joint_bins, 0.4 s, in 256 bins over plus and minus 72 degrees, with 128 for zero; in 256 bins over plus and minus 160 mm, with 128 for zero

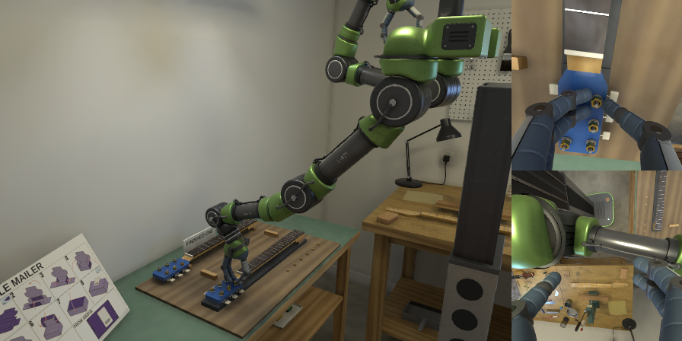R joints 14 93 114 9 104 -9, 223 -274 1747, -17 4 -98, 99 0 -17, 90, tips 0 -54 146, 12 53 147, -12 53 147. L joints -1 36 36 1 -111 2, 582 214 930, 2 1 -100, -100 -1 -2, 12, tips 0 15 145, 12 -14 147, -12 -14 146. Torso joints 836. Base. Camera -156 1220 1672, 53 -81 -27, -84 -55 1

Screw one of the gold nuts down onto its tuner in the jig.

128 128 128 128 128 128 182 128 128 128 128 128 128 128 128 128 137 111 156 172 150 209 24 128 128 128 128 128 128 128 128 128 128 128 128 128
